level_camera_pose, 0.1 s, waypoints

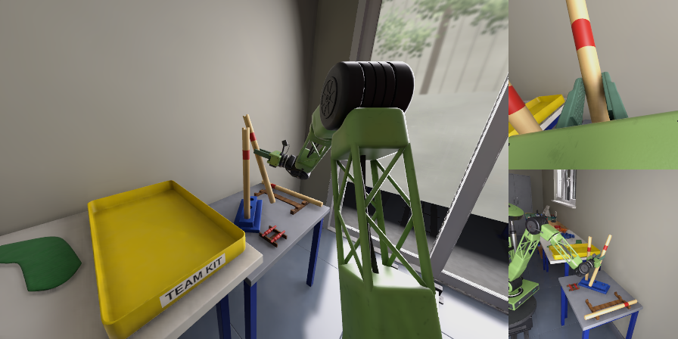R 6 189 833, -89 -24 39, 39 7 92, 29. Base. Head 0 19. Camera 533, 0 33 94, 100 0 0
R502547458411476539539507592029 B500500500 E500500

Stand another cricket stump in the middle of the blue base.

R496543451416456530532503595000 E498502
